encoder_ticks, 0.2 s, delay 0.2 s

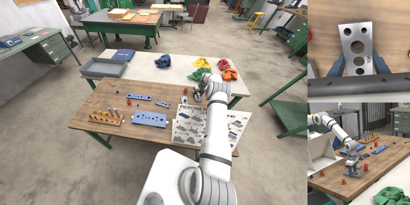R joints -7 73 48 0 60 -19, 784 82 15, -1 0 -100, 43 -90 0, 56. Torso joints 582. Base. Camera -8 182 766, 56 26 -79, 42 -91 0
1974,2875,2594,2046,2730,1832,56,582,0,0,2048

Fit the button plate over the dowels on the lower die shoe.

1969,2805,2649,2049,2743,1889,46,582,0,0,2048
